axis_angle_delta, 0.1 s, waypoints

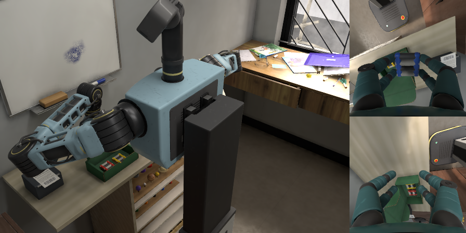R 383 -240 1016, 17 18 -97, -96 25 -12, 45, tips 19 -31 131, 19 31 131, -19 30 131, -19 -31 131. L 359 90 1083, 0 1 -100, 40 91 1, 45, tips 19 30 131, 19 -32 131, -19 -31 131, -19 31 131. Base. Camera -511 680 1865, 53 -65 -55, -78 -63 0

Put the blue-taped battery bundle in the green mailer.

right position: 0.0 0.0 -3.3; rotation: -0.91 -0.38 0.14 0.3; gripper: 4.6; thumb: 0.0 0.0 0.0; index: 0.0 0.0 0.0; ring: 0.0 0.0 0.0
left position: 0.0 0.0 -3.3; rotation: -0.42 -0.23 0.88 0.7; gripper: 3.1; thumb: 0.0 -1.4 -0.3; index: 0.0 2.6 -0.8; middle: 0.0 2.6 -0.8; ring: 0.0 -2.4 -0.7
base: 0.0 0.0 0.1
